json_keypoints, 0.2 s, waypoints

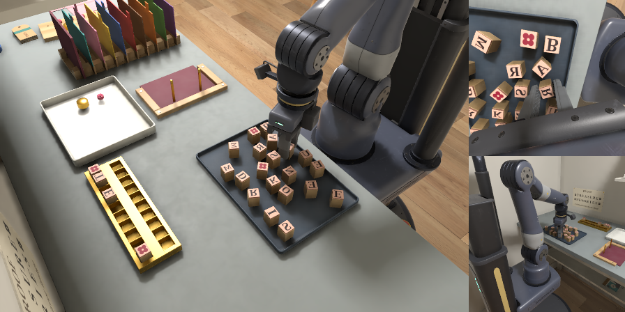R 304 43 828, 0 0 -100, -92 -39 0, 26. Base. Camera 706 423 1390, -39 -55 -74, -82 58 0
{"arm": {"points": [304.4, 43.0, 947.8, 325.6, 51.7, 827.8, 283.1, 33.9, 827.9]}, "base": [0.0, 0.0, 0.000]}

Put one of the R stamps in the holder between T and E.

{"arm": {"points": [304.2, 43.1, 947.6, 320.4, 49.8, 827.6, 288.1, 36.2, 827.7]}}
